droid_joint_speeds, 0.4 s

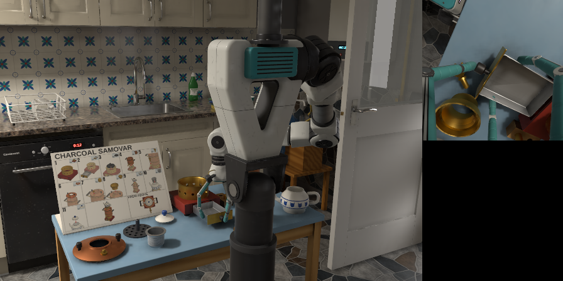R joints 30 43 -53 99 -131 86 -135, 420 -178 42, 0 0 -100, 100 -4 0, 90, tips 0 -40 198, 51 29 200, -48 27 200. Torso joints 480. Base. Camera -771 621 698, 82 -52 -25, -54 -84 1

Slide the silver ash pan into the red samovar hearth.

[-0.02, 0.03, 0.03, -0.02, 0.03, -0.10, -0.05, 0.57, 0.000, 0.000, 0.000, 0.000, 0.000, 0.000, 0.000, 0.000, 0.000, 0.000, 0.000, 0.000, 0.000]
